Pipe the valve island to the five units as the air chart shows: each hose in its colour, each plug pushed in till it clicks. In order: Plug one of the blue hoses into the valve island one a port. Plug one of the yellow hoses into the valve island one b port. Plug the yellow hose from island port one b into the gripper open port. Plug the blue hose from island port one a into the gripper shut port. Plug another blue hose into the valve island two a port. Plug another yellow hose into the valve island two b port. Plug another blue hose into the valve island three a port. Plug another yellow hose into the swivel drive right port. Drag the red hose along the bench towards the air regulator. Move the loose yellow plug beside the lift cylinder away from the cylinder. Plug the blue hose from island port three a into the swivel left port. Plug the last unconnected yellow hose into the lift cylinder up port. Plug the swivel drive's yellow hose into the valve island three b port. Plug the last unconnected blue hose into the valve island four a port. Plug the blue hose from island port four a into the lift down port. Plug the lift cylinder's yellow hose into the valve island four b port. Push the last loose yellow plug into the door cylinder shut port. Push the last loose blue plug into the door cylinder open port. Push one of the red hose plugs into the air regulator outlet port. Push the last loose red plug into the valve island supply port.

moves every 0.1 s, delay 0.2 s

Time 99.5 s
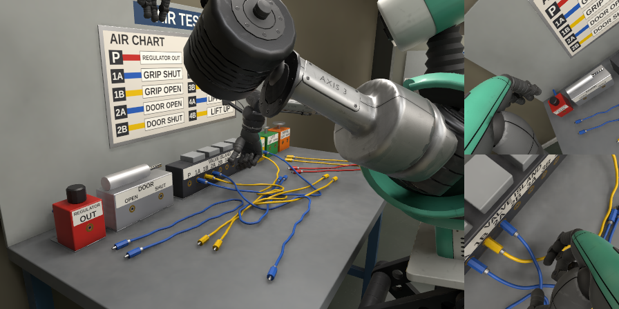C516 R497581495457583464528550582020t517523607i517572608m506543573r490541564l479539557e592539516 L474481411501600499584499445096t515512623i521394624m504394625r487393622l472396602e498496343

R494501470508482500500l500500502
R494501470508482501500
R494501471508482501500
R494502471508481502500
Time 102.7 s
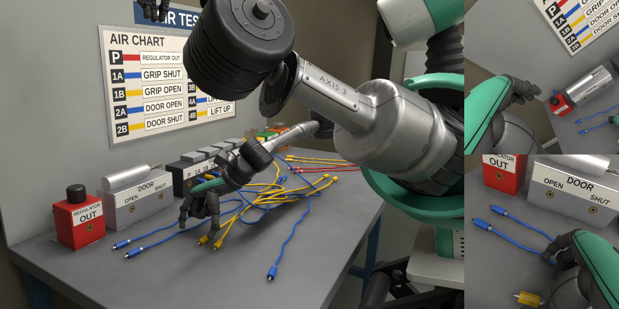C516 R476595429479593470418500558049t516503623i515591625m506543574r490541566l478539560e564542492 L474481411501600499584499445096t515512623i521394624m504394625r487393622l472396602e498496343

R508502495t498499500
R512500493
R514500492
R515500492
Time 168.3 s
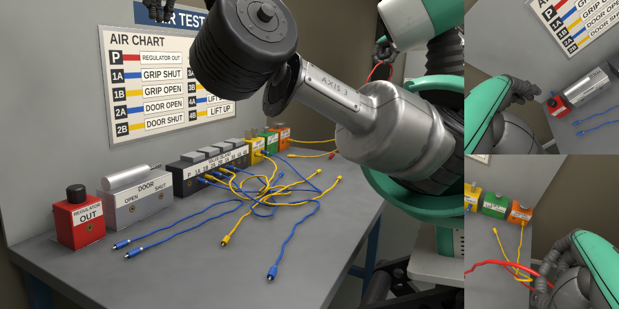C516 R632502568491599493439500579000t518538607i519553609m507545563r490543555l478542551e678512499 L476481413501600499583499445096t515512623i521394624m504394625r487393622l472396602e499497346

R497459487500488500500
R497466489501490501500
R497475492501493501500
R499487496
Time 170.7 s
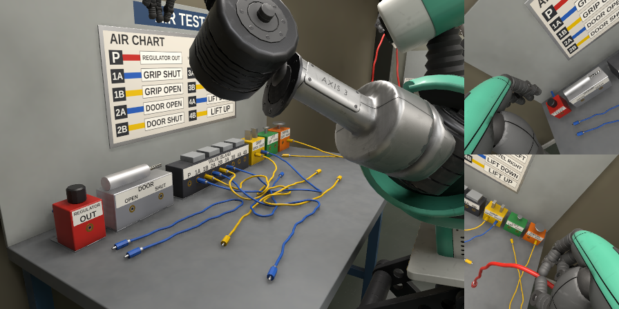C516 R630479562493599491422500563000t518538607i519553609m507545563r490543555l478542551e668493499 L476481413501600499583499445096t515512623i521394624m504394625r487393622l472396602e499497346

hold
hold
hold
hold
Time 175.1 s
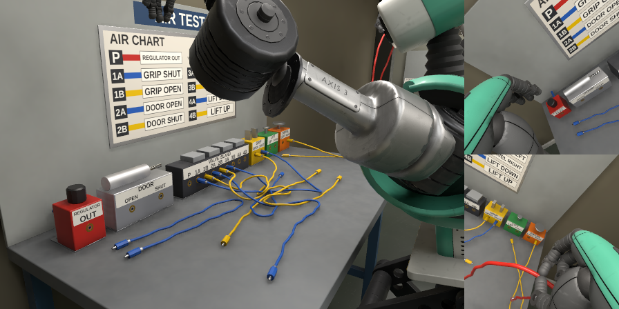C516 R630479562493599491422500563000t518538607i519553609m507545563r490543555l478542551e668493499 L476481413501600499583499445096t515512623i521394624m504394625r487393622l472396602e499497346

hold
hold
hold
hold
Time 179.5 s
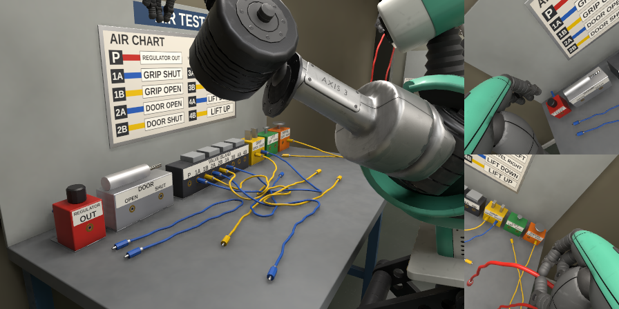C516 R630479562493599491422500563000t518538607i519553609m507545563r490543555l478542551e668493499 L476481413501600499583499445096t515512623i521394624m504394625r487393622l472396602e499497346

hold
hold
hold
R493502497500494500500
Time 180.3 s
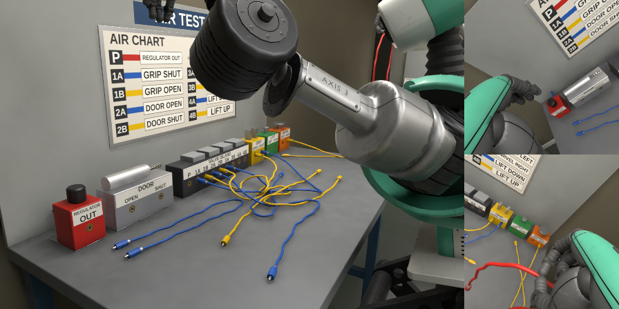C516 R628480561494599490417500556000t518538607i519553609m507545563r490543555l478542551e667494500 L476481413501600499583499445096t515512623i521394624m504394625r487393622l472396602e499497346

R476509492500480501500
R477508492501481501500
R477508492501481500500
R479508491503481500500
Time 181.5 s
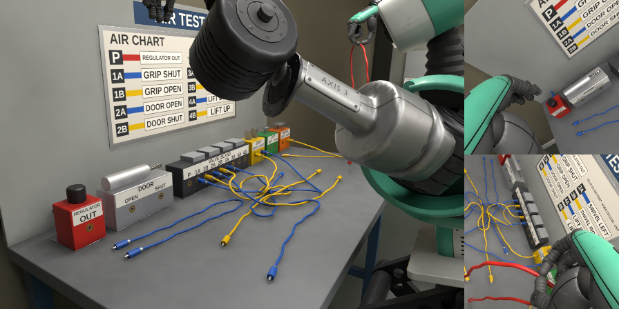C516 R602490551499600503402500478000t518538607i519553609m507545563r490543555l478542551e660497508 L476481413501600499583499445096t515512623i521394624m504394625r487393622l472396602e499497346

R485506490507482503500
R487505490506482503500
R488505489506482501500
R490506488506482499500
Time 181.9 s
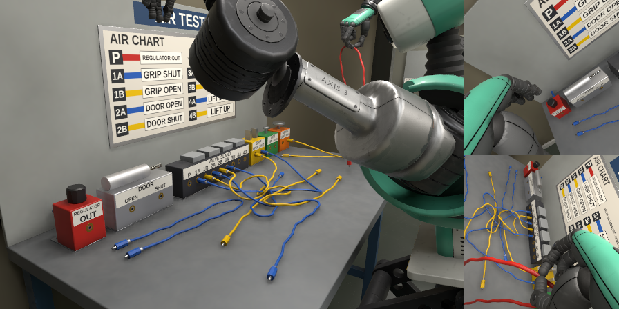C516 R595492548494599513411501454000t518538607i519553609m507545563r490543555l478542551e659498509 L476481413501600499583499445096t515512623i521394624m504394625r487393622l472396602e499497346

R492506486506482497500
R494506485506482495500e496492498
R495505485506483494500
R496505484507483494500
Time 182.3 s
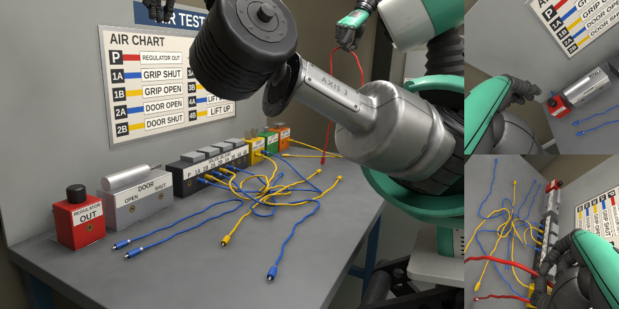C516 R591495543491598519427506432000t518538607i519553609m507545563r490543555l478542551e657498510 L476481413501600499583499445096t515512623i521394624m504394625r487393622l472396602e499497346

R496506485507483495500
R496506485508482496500
R496506485508482496500
R496506485508483496500
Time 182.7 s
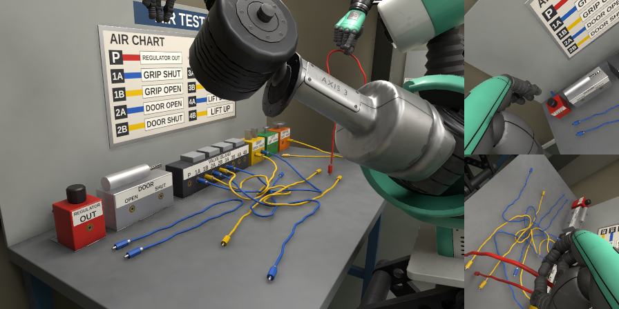C516 R589497537493596527447519418000t518538607i519553609m507545563r490543555l478542551e656495509 L476481413501600499583499445096t515512623i521394624m504394625r487393622l472396602e499497346

R496506485508483496500
R496505484508483497500
R497506484508483498500
R497507483509483498500
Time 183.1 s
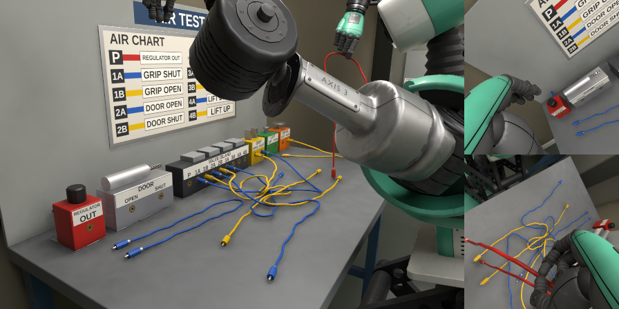C516 R587500531491593536470532410000t518539607i519553609m507545563r490543555l478542551e656494509 L476481413501600499583499445096t515512623i521394624m504394625r487393622l472396602e499497346

R497509480508483498500
R496514472507486495500
R496519464505490491500
R495522460503494488500
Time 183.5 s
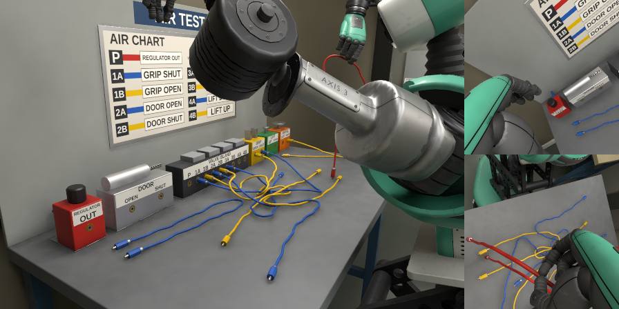C516 R585503525485589544491543410000t518539607i519553609m507545563r490543555l478542551e657495509 L476481413501600499583499445096t515512623i521394624m504394625r487393622l472396602e499497346

R496523459501497488500
R495525460499499489500
R495526462496499490500
R493527464493499491500
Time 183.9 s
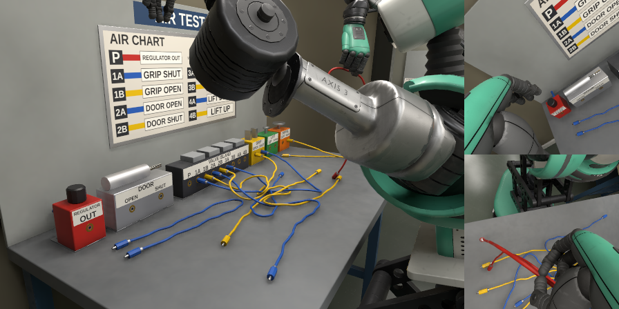C516 R584512509492587548510549413000t518539607i519553609m507545563r490543555l478542551e656492507 L476481413501600499583499445096t515512623i521394624m504394625r487393622l472396602e499497346

R491528466490500492500
R489530469486500494500
R488532471483500496500
R488533473482500497500
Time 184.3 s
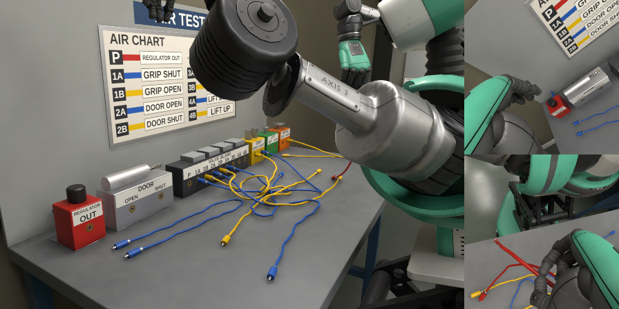C516 R582523494503591541518540410000t518539607i519553609m507545563r490543555l478542551e651488507 L476481413501600499583499445096t515512623i521394624m504394625r487393622l472396602e499497346

R488533473482500497500
R489535475483500497500
R491537477486500498500
R493541481489500499500e486506508
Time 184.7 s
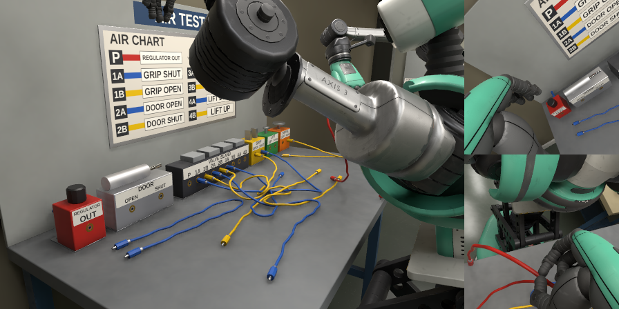C516 R578535483508597523520521404000t518539606i519553609m507545563r490543555l478542551e645489510 L476481413501600499583499445096t515512623i521394624m504394625r487393622l472396602e499497346

R496543485492499499500
R499545490496498499500
R501546492498497500500
R500546492499497501500
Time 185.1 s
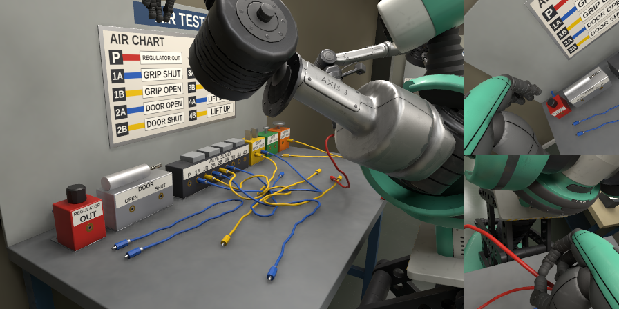C516 R575554472512599504522501402000t518539606i519553609m507545563r490543555l478542551e639491513 L476481413501600499583499445096t515512623i521394624m504394625r487393622l472396602e499497346

R498545490500497501500
R493542485e470509507
R489539479500498501500e464515508
R484534474e462522509
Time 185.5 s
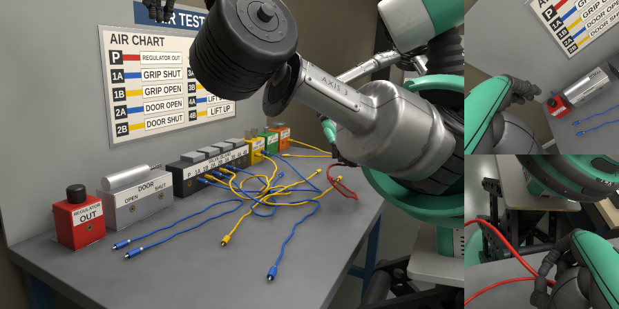C516 R575573468512599503526500404000t518539606i519553609m507545563r490543555l478542551e630494516 L476481413501600499583499445096t515512623i521394624m504394625r487393622l472396602e499497346

R481530471e459523506
R479527470e458524502
R480524471e458519496
R487515481e475511497
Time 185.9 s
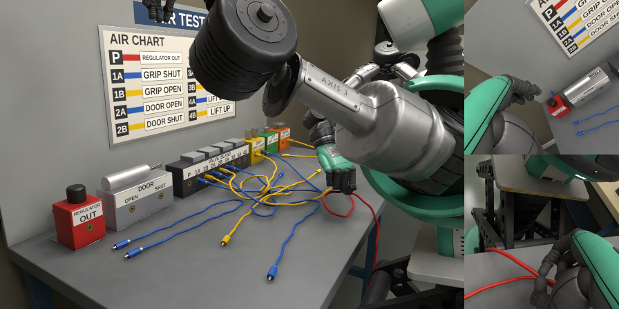C516 R570587460512599503529500404000t518539606i519553609m507545563r490543555l478542551e614501519 L476481413501600499583499445096t515512623i521394624m504394625r487393622l472396602e499497346

R494505492500501501500
hold
hold
hold
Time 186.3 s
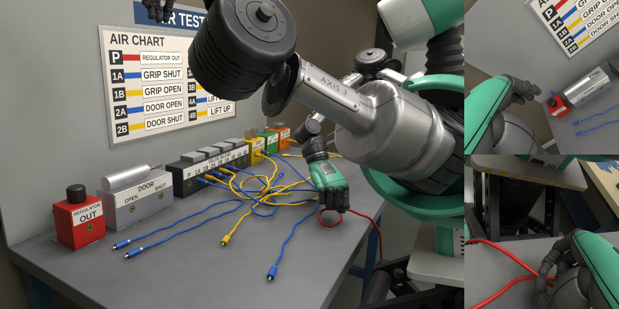C516 R563595450512599503528500404000t518539606i519553609m507545563r490543555l478542551e602506518 L475481413501600499583499445096t515512623i521394624m504394625r487393622l472396602e499497346

hold
hold
R499499501
hold
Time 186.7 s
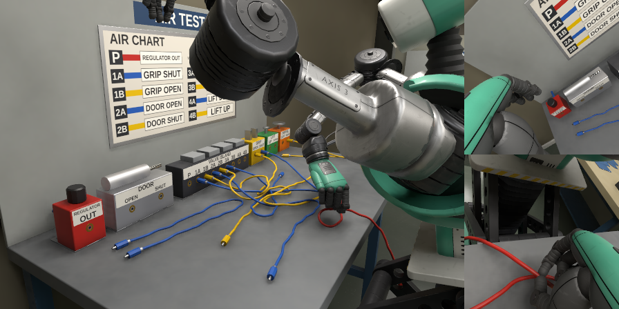C516 R563595450511599503528500404000t518539606i519553609m507545563r490543555l478542551e602506518 L476481413501600499583499445096t515512623i521394624m504394625r487393622l472396602e499497346

hold
hold
R492509487
R483517475e467518492 Le500500500
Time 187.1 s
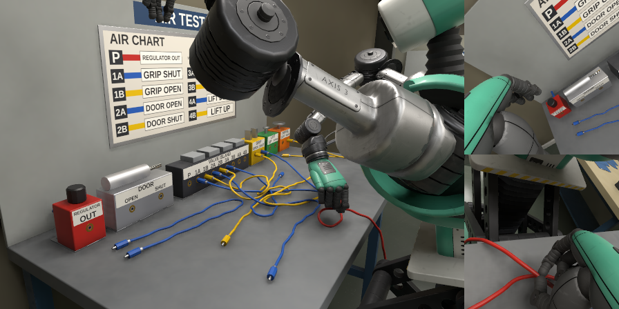C516 R563595450511599503528500404000t518539606i519553609m507545563r490543555l478542551e602506518 L476481413501600499583499445096t515512623i521394624m504394625r487393622l472396602e499497346

R482516472e471529496
R486509479e485532501
R494503489e495522502
R499501497
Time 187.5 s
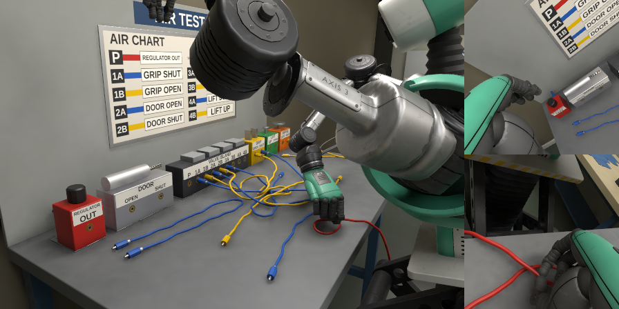C516 R558600442512599503528500404000t518539606i519553609m507545563r490543555l478542551e593512516 L476481413501600499583499445096t515512623i521394624m504394625r487393622l472396602e499497346

hold
hold
hold
hold
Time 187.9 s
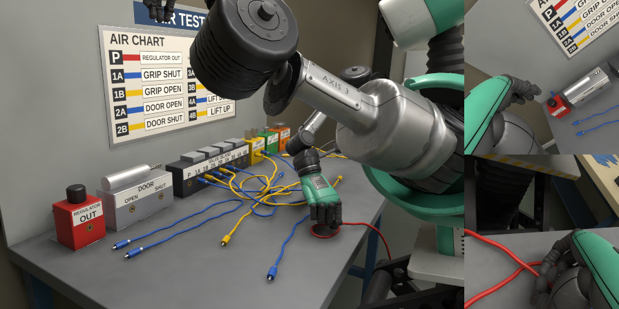C516 R556601440511599503528500404000t518539606i519553609m507545563r490543555l478542551e591518517 L476481413501600499583499445096t515512623i521394624m504394625r487393622l472396602e499496346

hold
hold
R501488502500498500500
R502475505500496500500
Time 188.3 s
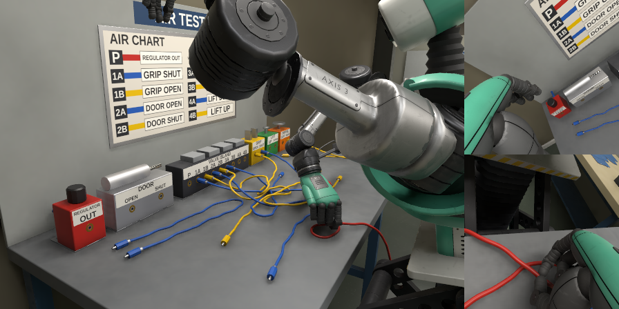C516 R556601440511599503528500404000t518539606i519553609m507545563r490543555l478542551e591518517 L476481413501600499583499445096t515512623i521394624m504394625r487393622l472396602e499496346

R504463508500495500500
R505458510500494500500
R506455512500493499500
R506454513500492499500
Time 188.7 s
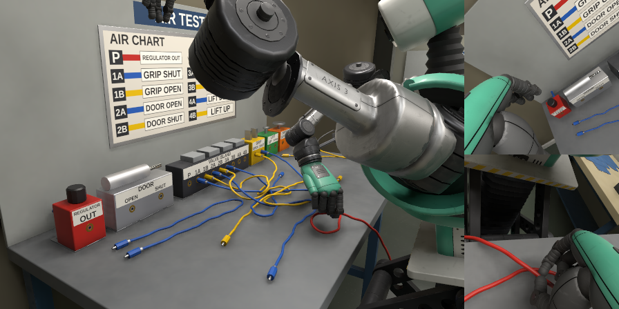C516 R557594441511599504531500405000t518539606i519553609m507545563r490543555l478542551e595514518 L476481413501600499583499445096t515512623i521394624m504394625r487393622l472396602e499496346

R505454513500492499500
R505454514500492499500
R504455515501491499500
R504455516501491500500
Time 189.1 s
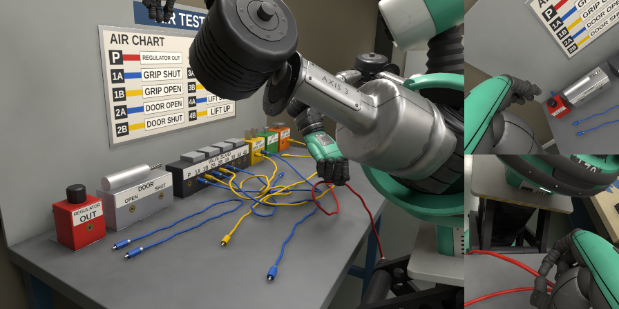C516 R559573447510599504542500409000t518539606i519553609m507545563r490543555l478542551e602508519 L476481413501600499583499445096t515512623i521394624m504394625r487393622l472396602e499496346

R504455516500491499500
R504455516500491499500
R504456516501490500500
R505456516503489501500
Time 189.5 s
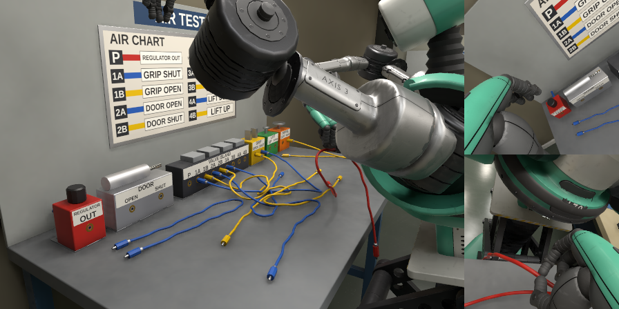C516 R560557453509599506551500414000t518539606i519553609m507545563r490543555l478542551e607502518 L476481413501600499583499445096t515512623i521394624m504394625r487393622l472396602e499496346

R505455516504489502500e502488494
R505455515505488503500
R504456514505487504500
R504458513506487504500
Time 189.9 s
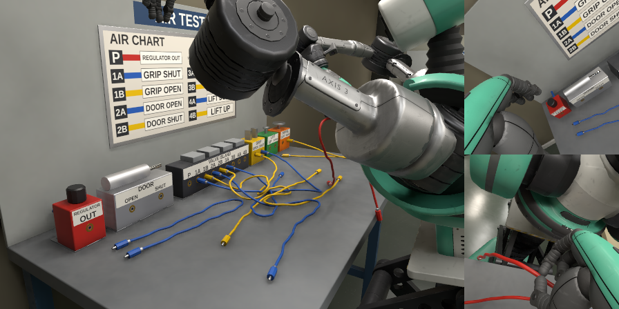C516 R562536460506599510565503424000t518539606i519553609m507545563r490543555l478542551e609496516 L476481413501600499583499445096t515512623i521394624m504394625r487393622l472396602e499496346

R504466511505490504500
R503476508504492503500e504486492
R502487504
R501495501
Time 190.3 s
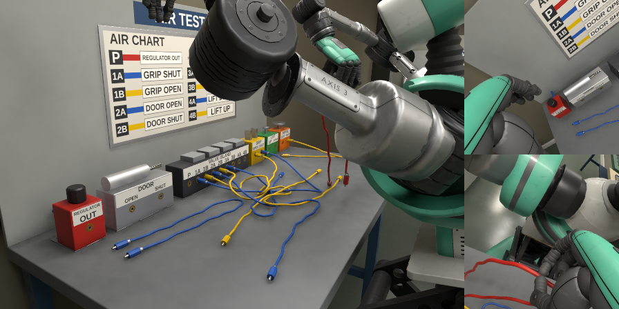C516 R563520466498599517576513436000t519539606i519553609m507545563r490543555l478542551e610491513 L476481413501600499583499445096t515512623i521394624m504394625r487393622l472396602e499497346

hold
hold
hold
hold
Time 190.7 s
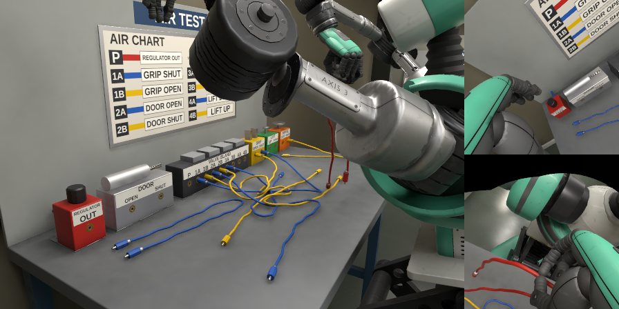C516 R564516467496598518578514439000t519539606i519553609m507545563r490543555l478542551e611488512 L476481413501600499583499445096t515512623i521394624m504394625r487393622l472396602e499497346

hold
hold
hold
hold
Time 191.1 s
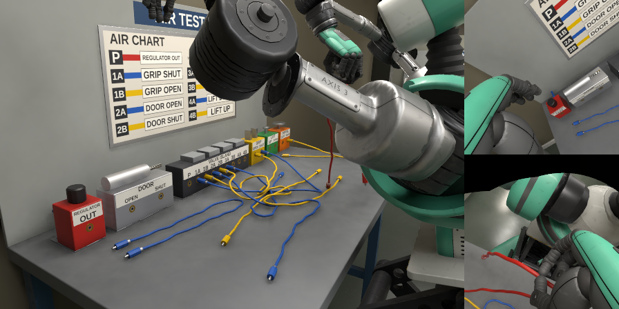C516 R564516467496598518578515439000t519539606i519553609m507545563r490543555l478542551e611488512 L476481413501600499583499445096t515512623i521394624m504394625r487393622l472396602e499497346

hold
hold
hold
hold
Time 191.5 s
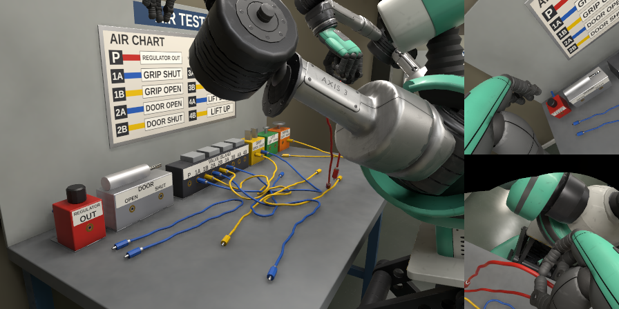C516 R564516467496598518578515439000t519539606i519553609m507545563r490543555l478542551e611488512 L476481413501600499583499445096t515512623i521394624m504394625r487393622l472396602e499497346

hold
hold
hold
hold
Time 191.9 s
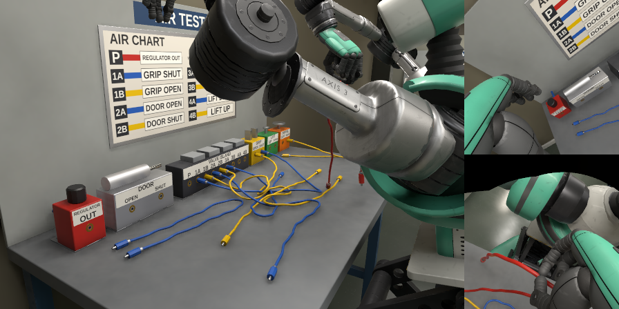C516 R564516467496598518578515439000t519539606i519553609m507545563r490543555l478542551e611488512 L476481413501600499583499445096t515512623i521394624m504394625r487393622l472396602e499497346

hold
hold
hold
hold
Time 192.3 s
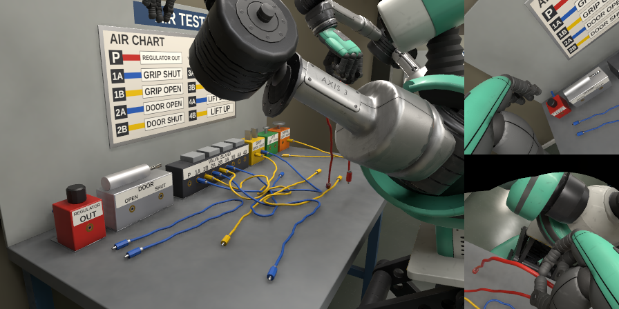C516 R564516467496598518578515439000t519539606i519553609m507545563r490543555l478542551e611488512 L476481413501600499583499445096t515512623i521394624m504394625r487393622l472396602e499497346

hold
hold
hold
hold
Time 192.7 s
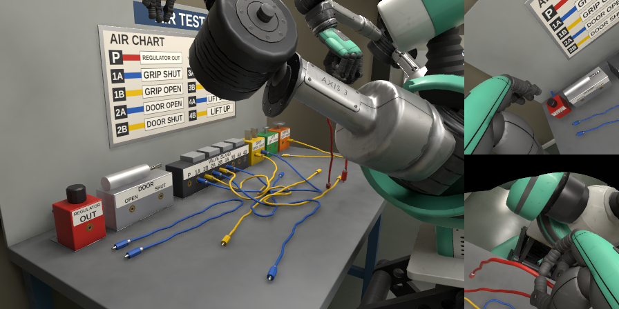C516 R564516467496598518578515439000t519539606i519553609m507545563r490543555l478542551e611488512 L476481413501600499583499445096t515512623i521394624m504394625r487393622l472396602e499497346

hold
hold
R507491496502499502500e507492496
R513484491503498504500e513486492
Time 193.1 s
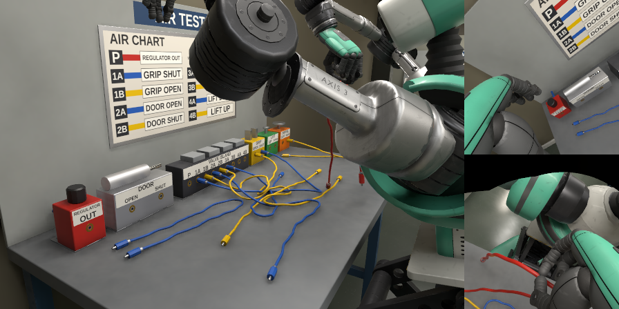C516 R564516467496598518578515439000t519539606i519553609m507545563r490543555l478542551e611488512 L476481413501600499583499445096t515512623i521394624m504394625r487393622l472396602e499497346

R519485487503497504500e515487493
R520495486502498502500
R515512490499499499500
R508528495497499495500
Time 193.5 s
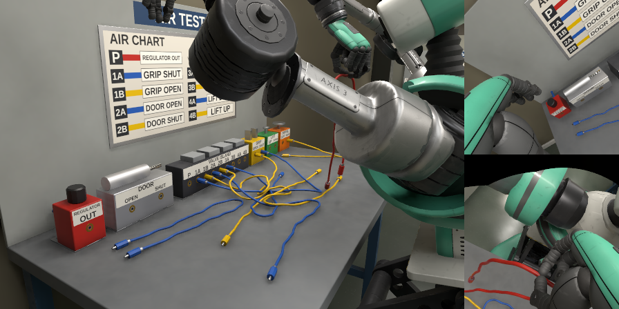C516 R568512464491597521579520442000t519539606i519553609m507545563r490543555l478542551e615484510 L476481413501600499583499445096t515512623i521394624m504394625r487393622l472396602e499497346

R503536498495500494500
R501536499495500494500
R501536498496500494500
R501536498497500495500
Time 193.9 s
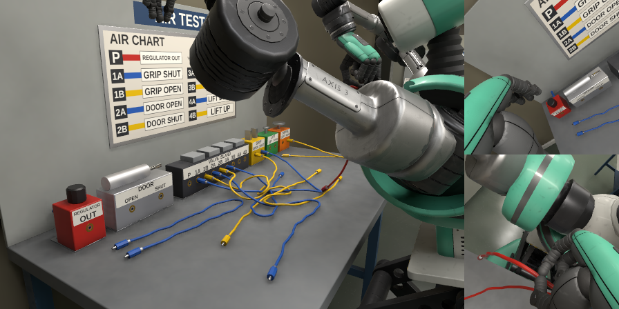C516 R572519461494598519580516443000t519539606i519553609m507545563r490543555l478542551e617487512 L476481413501600499583499445096t515512623i521394624m504394625r487393622l472396602e499497346

R499536498497500496500
R498536498497500496500
R498537498497500497500e492516508
R498537498497500498500e491517507
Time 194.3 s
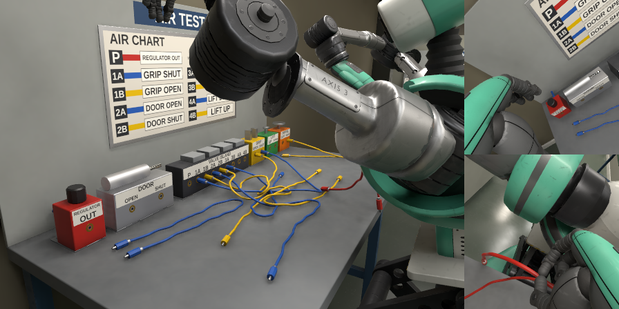C516 R573534460502599514581507442000t519539606i519553609m507545563r490543555l478542551e615492515 L476481413501600499583499445096t515512623i521394624m504394625r487393622l472396602e499497346

R498536498498501498500
R497536497
R497536496500501500500
R497536495500501501500
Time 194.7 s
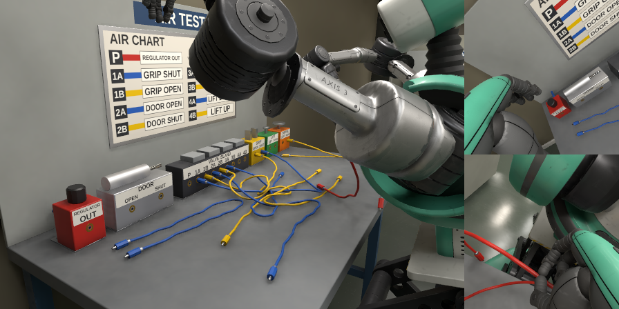C516 R572552459507599510581500441000t519539606i519553609m507545563r490543555l478542551e611498517 L476481413501600499583499445096t515512623i521394624m504394625r487393622l472396602e499497346

R497536496500501501500
R496536496
R496536496500501500500
R496536496500502500500
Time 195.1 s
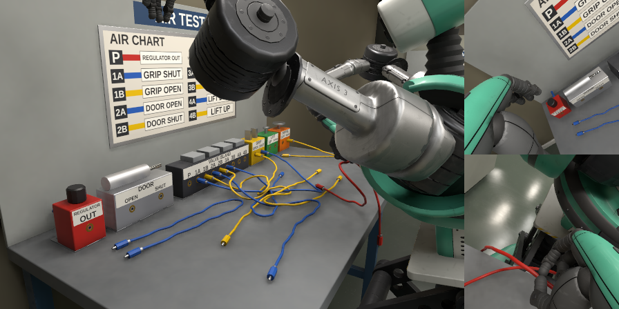C516 R571567458507599510580500440000t519539606i519553609m507545563r490543555l478542551e606503518 L476481413501600499583499445096t515512623i521394624m504394625r487393622l472396602e499497346

R496536496
R497536496e487517500 Le500500500
R497536496
R497535496
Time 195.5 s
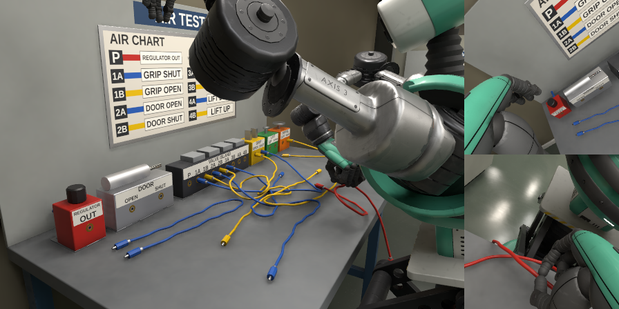C516 R569583456508599510579499439000t519539606i519553609m507545563r490543555l478542551e600508518 L476481413501600499583499445096t515512623i521394624m504394625r487393622l472396602e499497346

R497530496
R497523497
R498512499
R500504500
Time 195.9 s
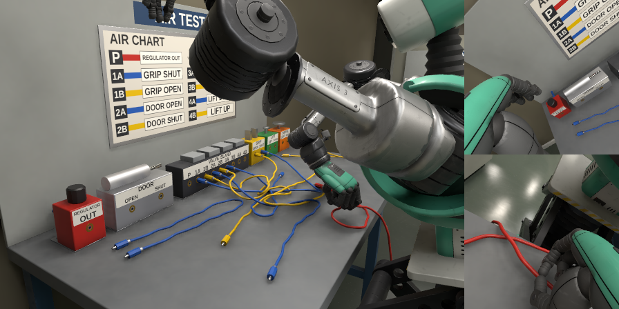C516 R568597454508599510579499439000t519539606i519553609m507545563r490543555l478542551e593515517 L476481413501600499583499445096t515512623i521394624m504394625r487393622l472396602e499497346

hold
hold
hold
hold
